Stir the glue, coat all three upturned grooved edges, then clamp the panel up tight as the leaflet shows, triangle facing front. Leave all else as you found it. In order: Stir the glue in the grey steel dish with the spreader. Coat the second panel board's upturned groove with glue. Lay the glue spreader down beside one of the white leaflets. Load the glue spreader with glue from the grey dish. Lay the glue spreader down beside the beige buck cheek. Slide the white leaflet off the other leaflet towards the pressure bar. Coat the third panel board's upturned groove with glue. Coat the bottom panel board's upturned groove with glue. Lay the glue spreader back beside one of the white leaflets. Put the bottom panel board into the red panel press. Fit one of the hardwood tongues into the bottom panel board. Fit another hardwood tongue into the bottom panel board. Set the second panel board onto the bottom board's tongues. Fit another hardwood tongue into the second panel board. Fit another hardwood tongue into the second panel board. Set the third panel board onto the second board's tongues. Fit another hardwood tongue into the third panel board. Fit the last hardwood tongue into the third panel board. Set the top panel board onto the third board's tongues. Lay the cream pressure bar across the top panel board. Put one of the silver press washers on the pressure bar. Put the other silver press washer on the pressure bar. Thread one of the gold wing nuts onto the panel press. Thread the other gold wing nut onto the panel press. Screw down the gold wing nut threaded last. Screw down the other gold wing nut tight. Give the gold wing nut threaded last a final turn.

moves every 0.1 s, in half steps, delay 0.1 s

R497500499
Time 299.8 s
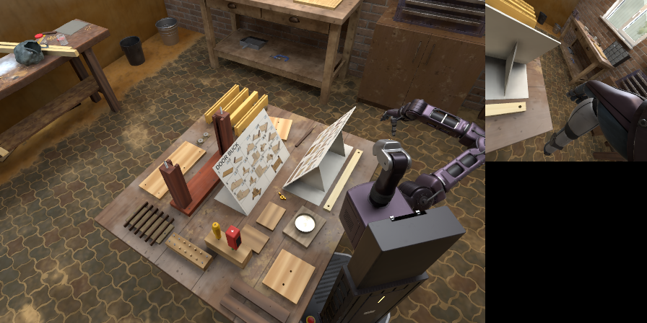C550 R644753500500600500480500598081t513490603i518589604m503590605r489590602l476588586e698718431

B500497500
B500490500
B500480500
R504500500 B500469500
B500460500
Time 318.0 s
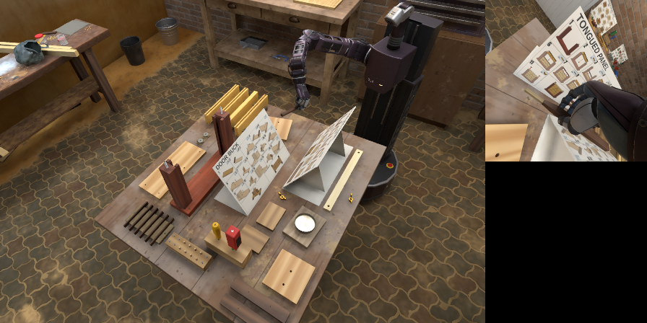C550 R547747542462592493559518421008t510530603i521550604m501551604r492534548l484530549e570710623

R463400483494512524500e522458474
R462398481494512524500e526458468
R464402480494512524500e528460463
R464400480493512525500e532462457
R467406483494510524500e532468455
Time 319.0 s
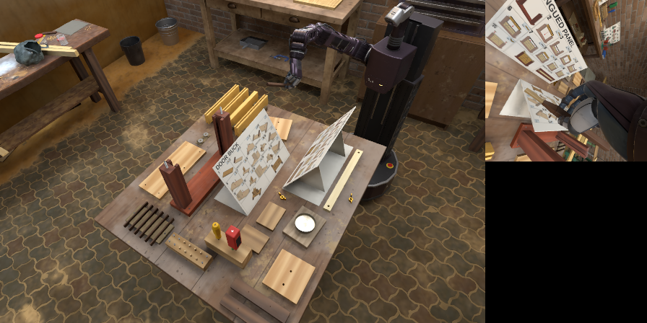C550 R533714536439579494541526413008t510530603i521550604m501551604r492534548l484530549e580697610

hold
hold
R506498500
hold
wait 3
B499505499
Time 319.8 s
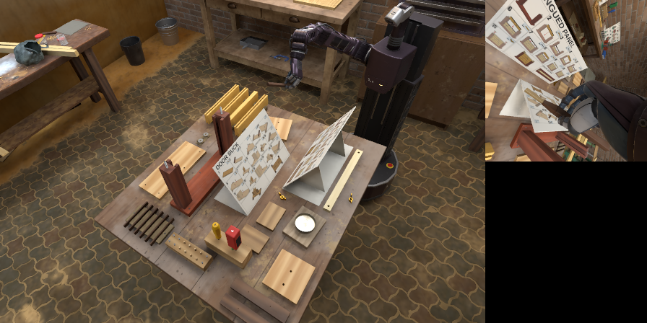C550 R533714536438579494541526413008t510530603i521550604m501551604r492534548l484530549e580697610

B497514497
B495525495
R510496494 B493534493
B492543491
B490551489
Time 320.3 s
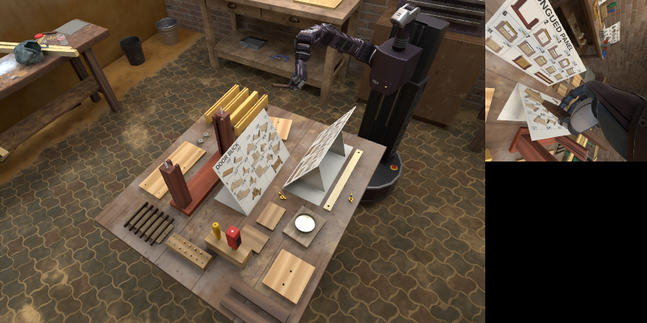C550 R541714531438578495540526412008t510530603i521550604m501551604r492534548l484530549e591697603

B489558487
B488563486
B487566486
B487568486
B487568485
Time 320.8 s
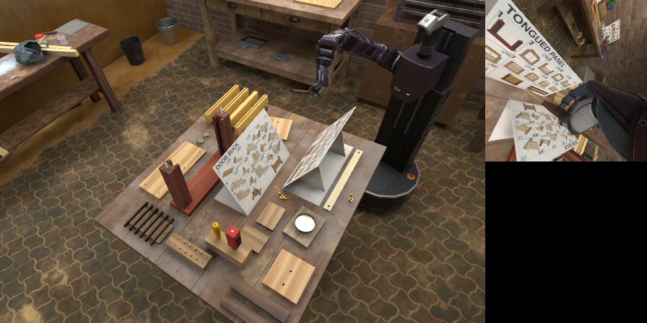C550 R563714517438579498535526410008t510530603i521550604m501551604r492534548l484530549e617697586

B487567485
B488564486
B489559488
B490553489
B491547490
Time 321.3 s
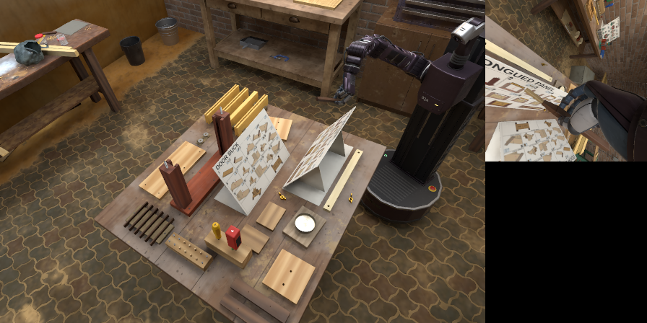C550 R586714502438578501531526408008t510530603i521550604m501551604r492534548l484530549e642697569

B492538491
B494529494
B496519496
B498509498
B502505499
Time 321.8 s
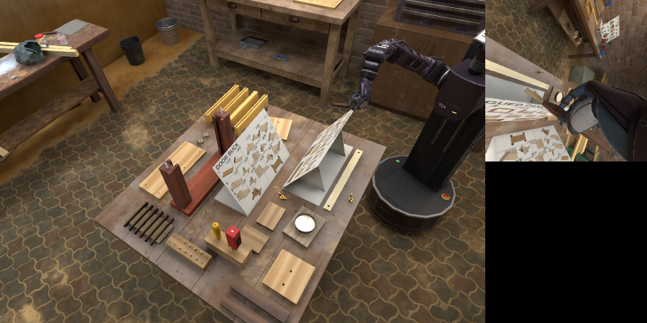C550 R596714494438578503528526408008t510530603i521550604m501551604r492534548l484530549e652697561

B509508498
B517516495
B524523493
B530530491
B536536489
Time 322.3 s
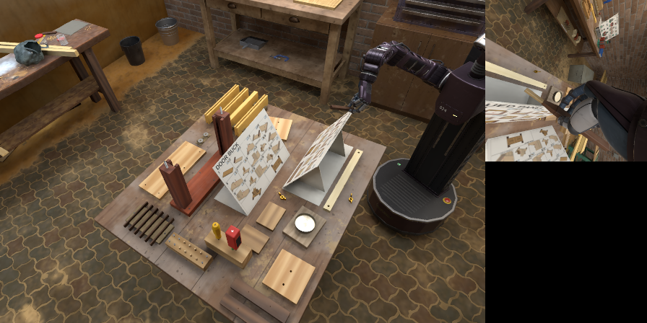C550 R593714488438578504527526407008t510530603i521550604m501551604r492534548l484530549e650697553

B541541488
B546544487
B548546486
B549548485
B549548486
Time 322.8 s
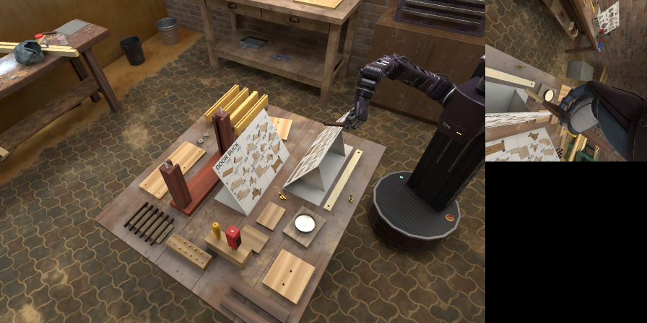C550 R583714465438578507523526406008t510530603i521550604m501551604r492534548l484530549e643697528

B548548486
B546545487
B542542488
B538537489
B532531490
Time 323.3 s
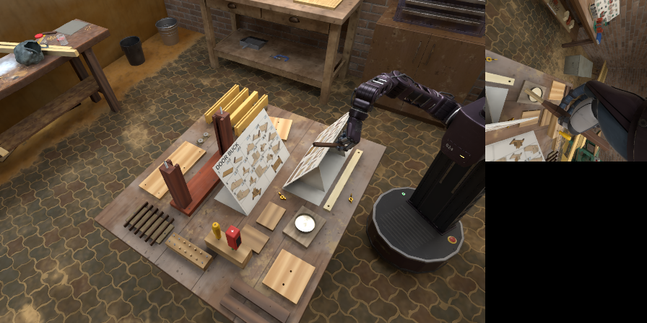C550 R571715439439579510518526405008t510530603i521550604m501551604r492534548l484530549e635697500

B526525492
B518518495
B511511497
hold
R504498505
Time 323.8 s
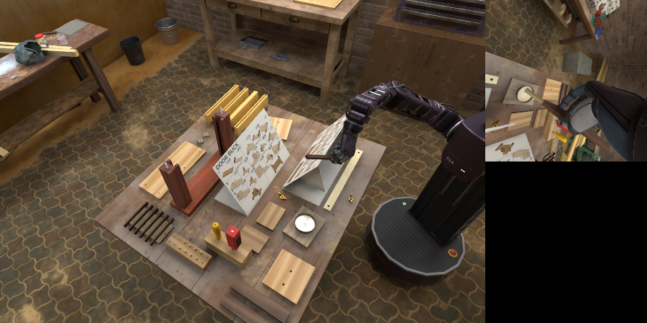C550 R564715426439579511516526405008t510530603i521550604m501551604r492534548l484530549e630697486

hold
hold
hold
hold
hold
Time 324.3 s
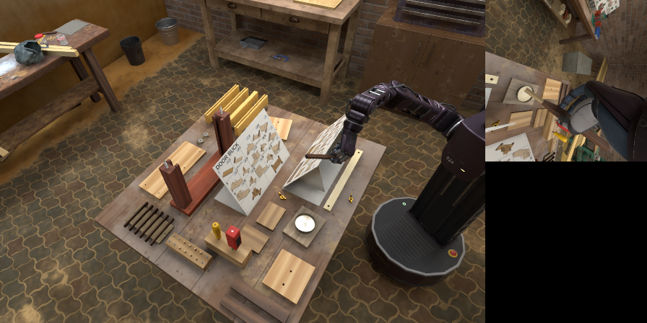C550 R564715427439579511516526405008t510530603i521550604m501551604r492534548l484530549e629697486

R487536488496508510500
R469574476490518519500
R459598469486520525500
R459596469485520528500e484528515
R461596468485522528500e488524496
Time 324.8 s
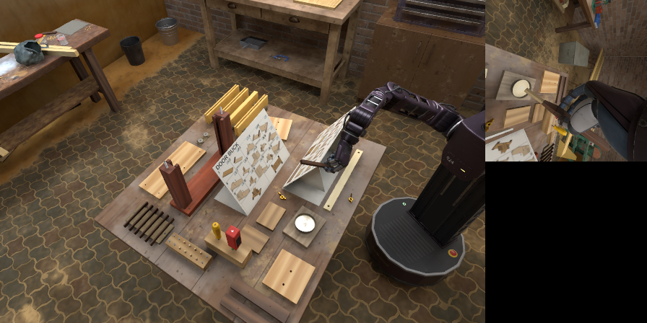C550 R559726424433573514504522403008t510530603i521550604m501551604r492534548l484530549e627702489

R463596467486522525500e490524480
R462596466486520525500e484540470
R459598467487520527500e477560464
R459598467485520528500
R461598466485520528500
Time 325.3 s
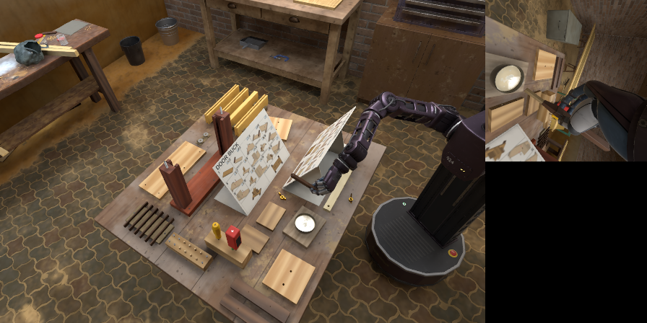C550 R547752415420557521480508402008t510530603i521550604m501551604r492534548l484530549e622715482

R461596466485520528500
R461590468486520525500
R477560479491514516500
R492524490
hold
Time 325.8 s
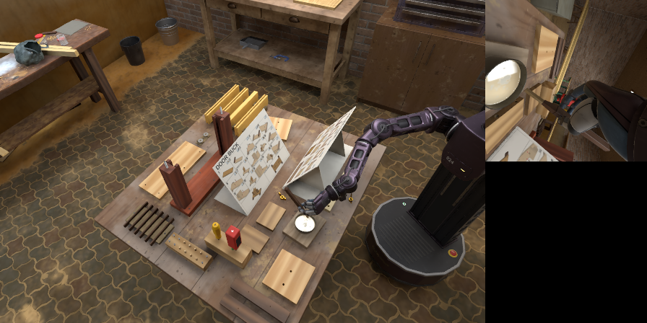C550 R538772409415546527466494406008t510530603i521550604m501551604r492534548l484530549e620732472

R503498501499500503500
hold
hold
hold
R504518499501500502500
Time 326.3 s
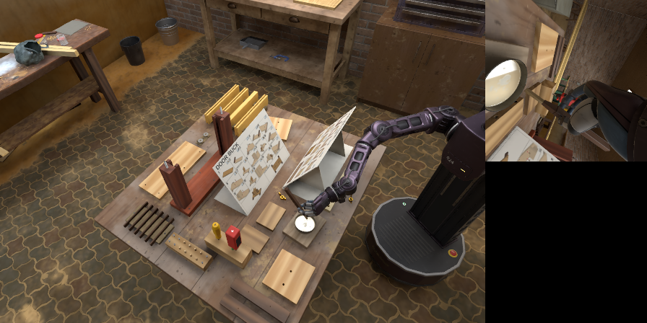C550 R538772409415544527466493406008t510530603i521550604m501551604r492534548l484530549e620733471

R504536499501500504500
R503548497500500506500
R504544499500500506500
R504536499
R504526500
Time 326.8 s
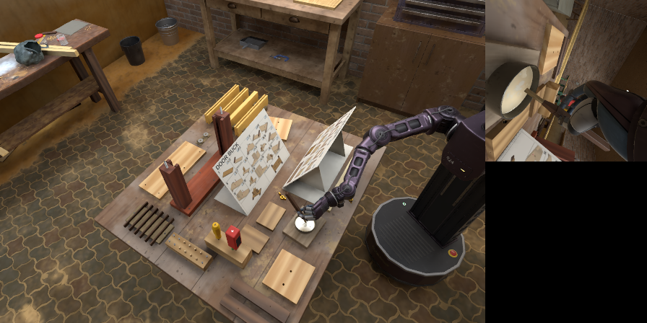C550 R538780409413542528466492406008t510530603i521550604m501551604r492534548l484530549e620740470

R511514506e499500507
R514504514
R503498525
R483498526
R468498506
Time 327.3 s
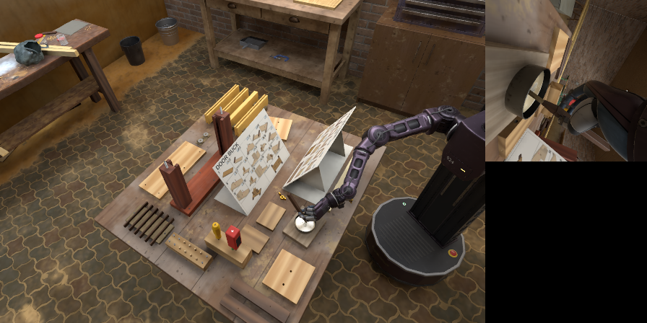C550 R539784412413541528466492406008t510530603i521550604m501551604r492534548l484530549e620741473

R466500479
R483498457
R506498450
R529496458
R544498476
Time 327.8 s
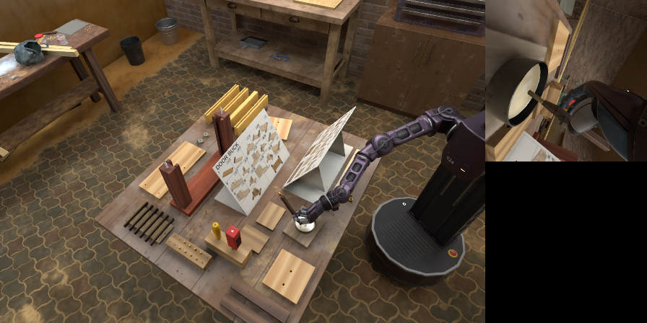C550 R534784407413541528466492406008t510530603i521550604m501551604r492534548l484530549e623745463

R548498502
R544498523e482472557
R523498542e484474556
R502498549
R477498539
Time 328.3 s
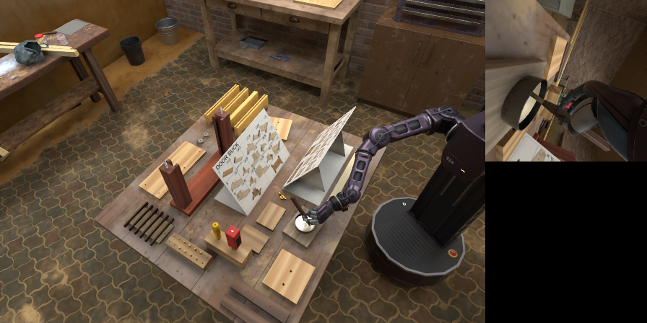C550 R543784410413541527467492406008t510530603i521550604m501551604r492534548l484530549e620740474

R460498523
R455500496
R462498474
R483498457
R504496451
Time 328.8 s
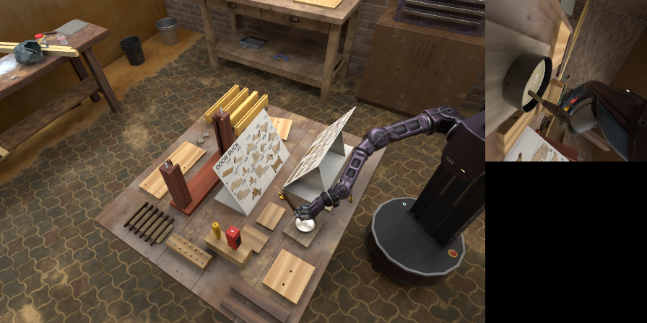C550 R533784411413541528466492406008t510530603i521550604m501551604r492534548l484530549e622744465

R529498458
R544498476
R548498502
R544498523e482470551
R523498542
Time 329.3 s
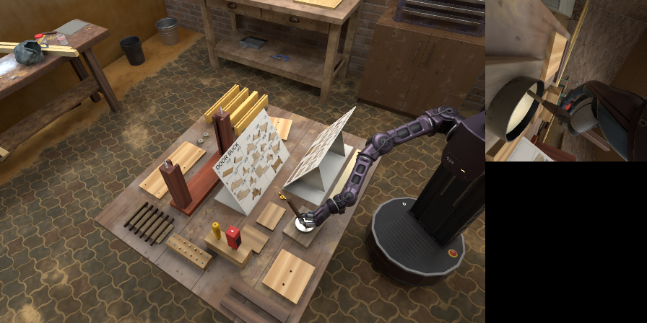C550 R540784404413541528466492406008t510530603i521550604m501551604r492534548l484530549e622743466

R502498549
R478500541
R460498523
R455498496
R461498473
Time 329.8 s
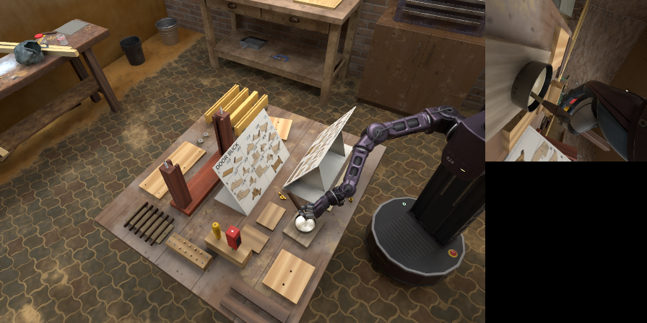C550 R539784414413541528466492406008t510530603i521550604m501551604r492534548l484530549e619740474

R483498457
R504498451
R529498460
R541498473
R532496489
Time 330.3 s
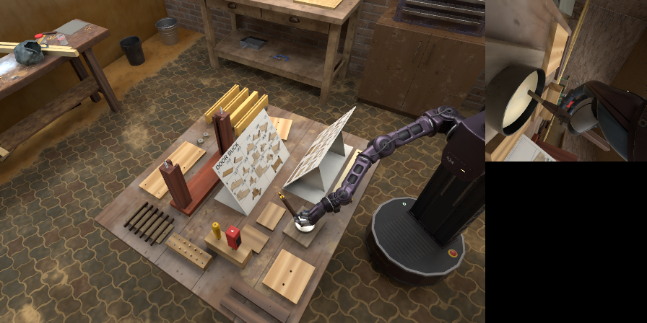C550 R535784405413541528466492406008t510530603i521550604m501551604r492534548l484530549e623745462

R516498496
hold
hold
hold
R519498514
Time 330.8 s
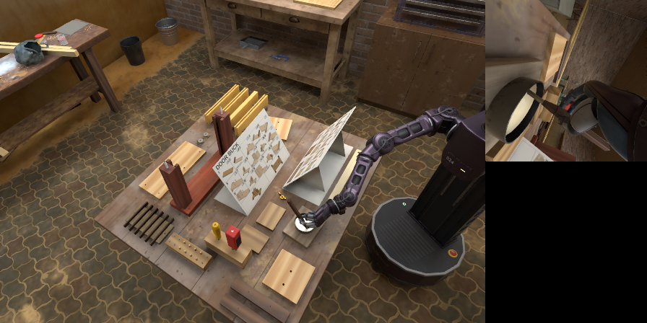C550 R539784403413541528466492406008t510530603i521550604m501551604r492534548l484530549e623743464

R531498529
R524496544
R504498548
R477500539
R460498523
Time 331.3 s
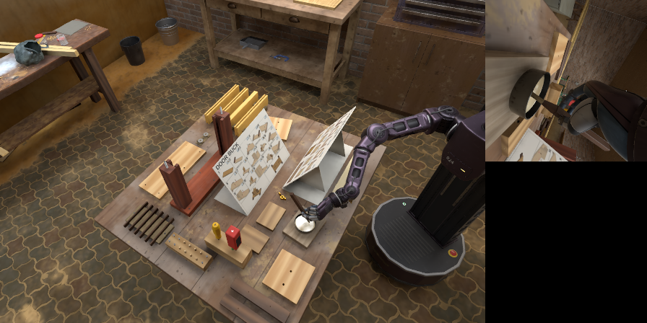C550 R542784412413541528466492406008t510530603i521550604m501551604r492534548l484530549e619740474

R454498497
R462498474
R482498455
R506498450
R529496458
